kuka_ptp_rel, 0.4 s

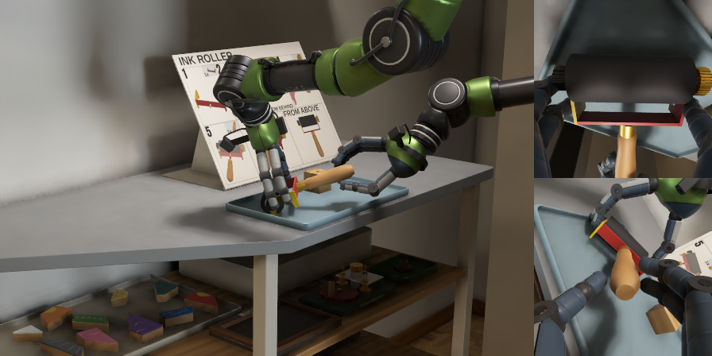R joints -27 -11 88 40 -52 -4, 470 64 76, 75 57 -34, 60 -35 72, 31, tips 0 -24 145, 12 23 147, -12 24 147. L joints 2 20 60 46 -75 118, 558 137 43, -25 -20 -95, 55 -83 3, 109, tips 0 67 146, 12 -66 147, -12 -52 147. Torso joints 747. Base. Camera -484 1368 473, 64 -73 -25, -75 -66 1

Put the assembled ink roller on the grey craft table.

R: PTP_REL {A1 -10.16, A2 -0.48, A3 1.44, A4 -43.82, A5 2.05, A6 1.89}
R: GRIP(30.7)
L: GRIP(94.8)
